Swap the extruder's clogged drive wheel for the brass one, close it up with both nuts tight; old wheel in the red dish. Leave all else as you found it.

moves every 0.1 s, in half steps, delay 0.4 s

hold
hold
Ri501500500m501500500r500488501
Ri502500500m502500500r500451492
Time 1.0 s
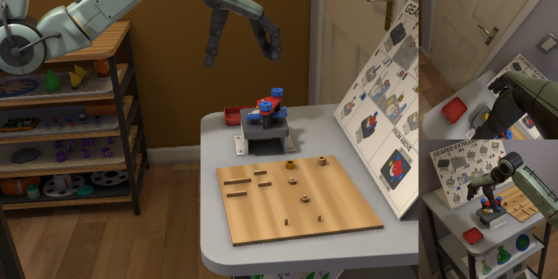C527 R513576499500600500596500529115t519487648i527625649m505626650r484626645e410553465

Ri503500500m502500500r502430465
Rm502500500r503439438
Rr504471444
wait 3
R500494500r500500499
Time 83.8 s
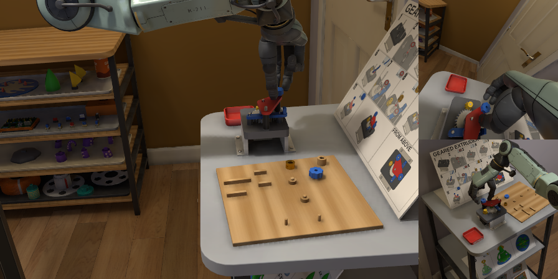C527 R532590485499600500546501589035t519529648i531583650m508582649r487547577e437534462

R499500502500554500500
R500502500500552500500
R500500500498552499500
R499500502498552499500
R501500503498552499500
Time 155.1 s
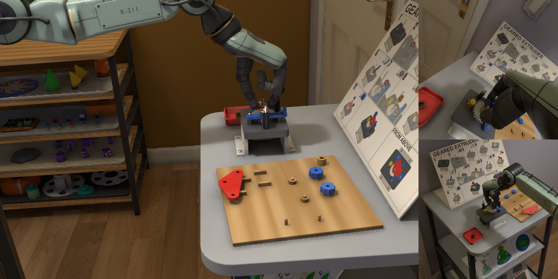C527 R524595479500600500600500500007t519537649i521573651m508553580r487551571e408538464

Rt500498500r500499506
Rm500500503r500499505
Rr500500504
Rm500500503
Rm500500503r500500501
hold
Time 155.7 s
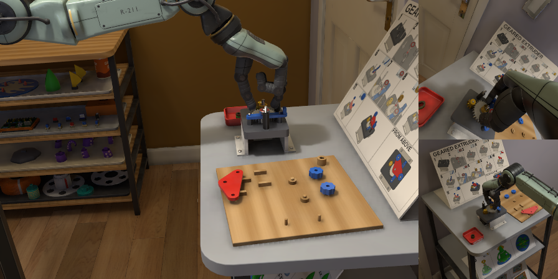C527 R524595479500600500600500500016t519532649i520580651m508553582r487549576e408538464

Rm499500503
hold
Rm500500502
R500490500
R500480500m500500501
R500466500
R497456496
R493460488
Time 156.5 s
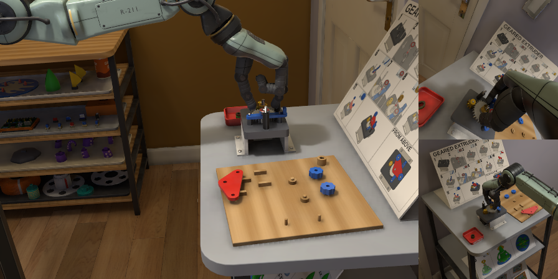C527 R524595479500600500600500500015t519532649i520580651m508553588r487549579e408538464

R487474476
R487486476
R490492480
hold
R499498497
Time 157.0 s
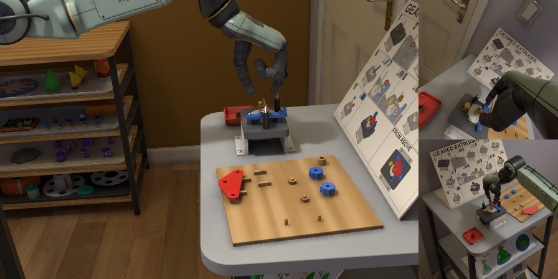C527 R523586478501600500600499500015t519532649i520580651m508553589r487549579e407538464

R500500500
hold
hold
Rt500496501i500506501m500500505
Rt500482502i501520502m499505525
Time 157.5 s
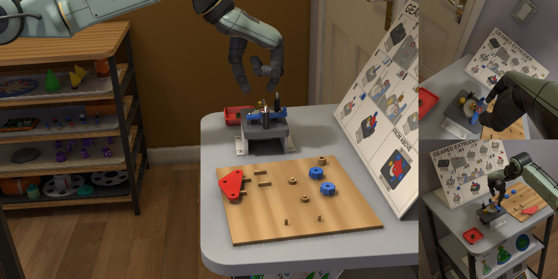C527 R521584474500600500600500500015t519532649i520580651m508553589r487549579e405538464

Rt500466502i505534501m498531551
Rt500462499i508536498m498560553
Rt500472496i507525496m501559533
Ri506512497m503545510
Rm502521500
hold
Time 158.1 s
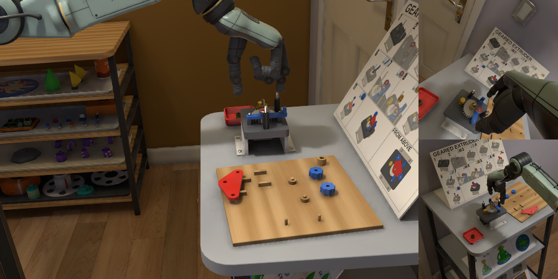C527 R521584474500600500600500500060t519508651i523607653m506567630r487549579e405538464

hold
Rt500499500m500501500
hold
hold
hold
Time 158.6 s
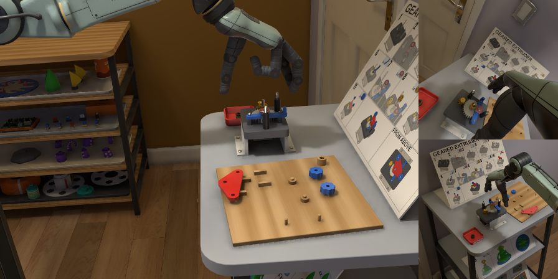C527 R521584474500600500600500500115t519488647i531625649m508624650r487549579e405538464

R500486500
R499472497500498500500
R496464489500490500500
R494466481500482500500t500507501i500499500m500498500
R489486472499474502500t500508502i500495501m500495500
R487508467499468502500t500507501m500495500
R488520465500466500500i500498499m500495500
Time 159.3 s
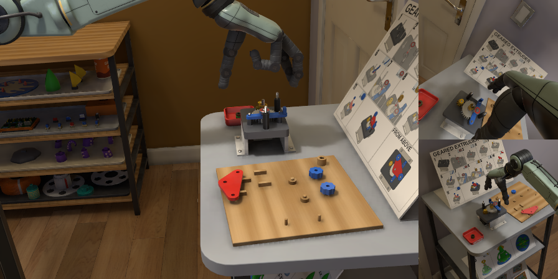C527 R521580473500600500600500502115t519487647i531625649m508625650r487549579e406538464

R488524465500466500500m500496500
R486524464499466502500
R486524464499466502500t500501500i500504499
R489524463500464500500t500499500i500499500
R489524463500464500500
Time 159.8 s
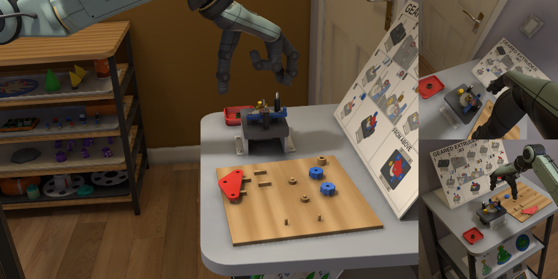C527 R518580465500600500595500530104t519495649i530617651m508620650r487549579e406538465

R486522464500466500500t500499500i500498500
R486522464500466500500
R486524464499466502500
R488524465499466502500
R488524465499466502500
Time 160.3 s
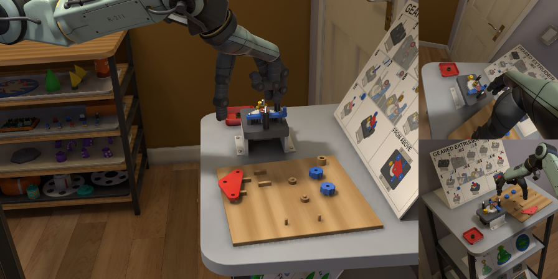C527 R514586455501600500580499560103t519494648i530617650m508618650r487549579e412538464

R488524465499466502500
R488522465499466502500
R488522465499466502500
R488524465500466500500
R488526465500466500500
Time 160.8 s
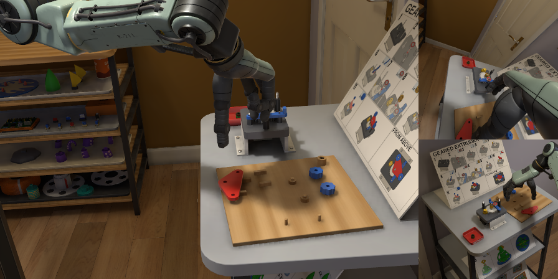C527 R510593445501600500555499583104t519494648i530617650m508618650r487549579e421537458

R489536468497470501500
R491546473497474501500
R494542484499484502500
R498530495
R500516500
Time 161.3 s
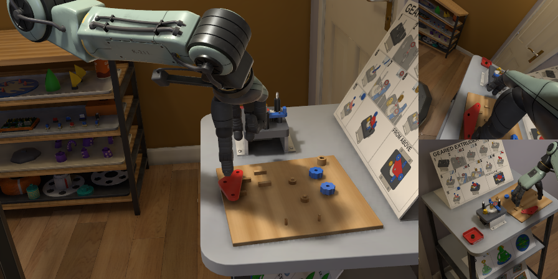C527 R507600435501600501525499597104t519494648i530617650m508618650r487549579e431535451

R499506502
hold
hold
hold
R500510500
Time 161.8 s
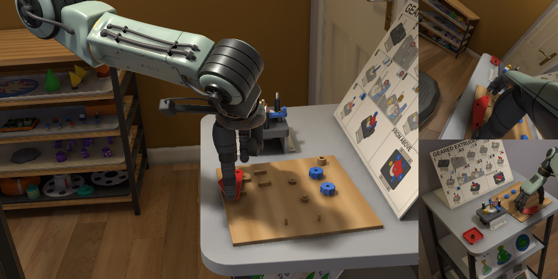C527 R506609432500600500516500599104t519494648i530617650m508618650r487549579e436533447

R500520500
R500522500
R498520499
R500514500
R500504500
hold
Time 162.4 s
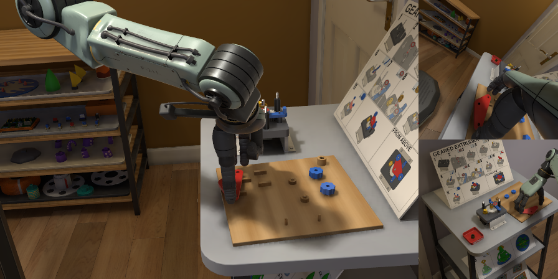C527 R506611433500600500516500599104t519494648i530617650m508618650r487549579e437533447

Rt500503500i500498500m500498500
Rt500506500i500495500m500495500
Rm500495500
Rt500505500i500495500m500495500
Rt500506500i500495500m500495500
Ri500495500m500495500
